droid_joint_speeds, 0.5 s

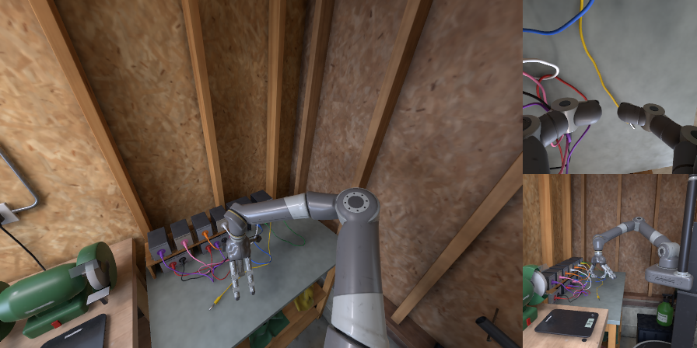R joints 33 60 76 112 -80 77 -148, 500 199 111, -9 7 -99, -97 -23 7, 16, tips 0 -21 158, 30 122 159, 0 18 160, -30 125 156. Torso joints 752. Base. Camera 30 147 847, 86 -9 -49, -11 -99 0

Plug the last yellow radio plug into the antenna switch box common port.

[-0.44, 0.13, -0.13, 0.02, -0.17, 0.00, -0.28, 0.90, 0.000, 0.000, 0.000, 0.000, 0.000, 0.000, 0.000, 0.000, 0.000, 0.000, 0.000, 0.000, -0.002, 0.000, 0.000, 0.000]
